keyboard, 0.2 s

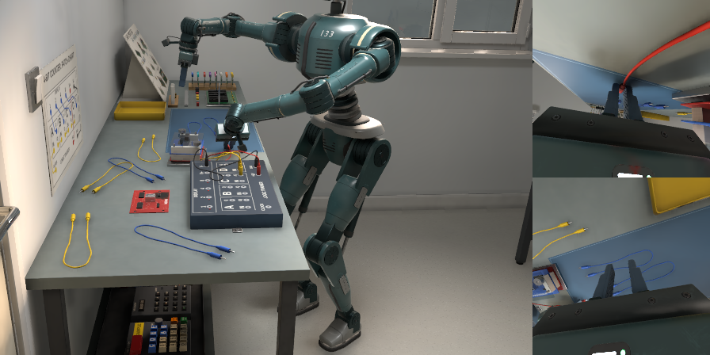R -300 445 2104, -17 99 -1, -5 0 100, 26. L -110 612 1881, -16 71 69, -97 0 -23, 10. Base. Camera 628, 1 36 93, 100 -4 0

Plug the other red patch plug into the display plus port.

L> r12 x9
